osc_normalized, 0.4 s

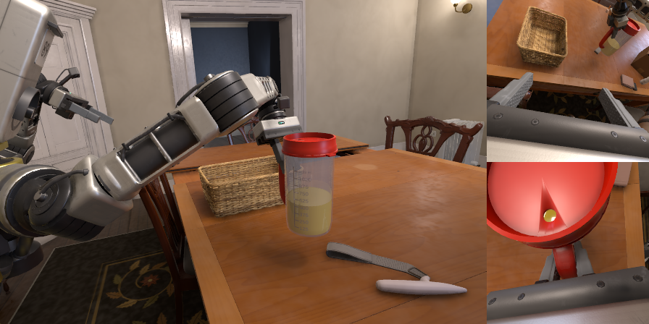R 427 -469 314, -29 -41 -87, -82 57 1, 21. L 353 77 446, 42 -72 -56, -80 -58 15, 110. Camera -187 -661 506, 86 44 -26, 44 -89 -7

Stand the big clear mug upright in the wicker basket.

[0.255, 0.170, 0.137, 0.011, 0.019, 0.463, 1.00, 0.000, 0.000, 0.000, 0.000, 0.000, 0.000, -1.00]
